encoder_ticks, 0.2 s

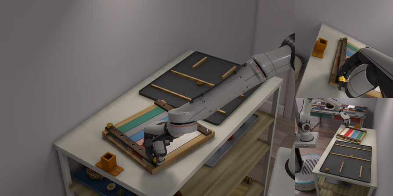R joints -37 13 106 -64 70 82, 579 222 60, 3 -2 -100, 75 -66 3, 13, tips 22 50 176, 35 82 177, 9 86 177, -14 61 79, -31 60 72. Torso joints 378. Base. Camera 121 1349 1132, 33 -77 -55, -93 -37 -4
1630,2198,3256,1315,2848,2978,13,22,50,176,35,82,177,9,86,177,-14,61,79,-31,60,72,378,0,0,2048

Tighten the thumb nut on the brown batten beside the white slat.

1626,2216,3230,1309,2898,2994,0,25,84,161,31,66,170,8,69,169,-15,61,80,-31,60,72,379,0,0,2048
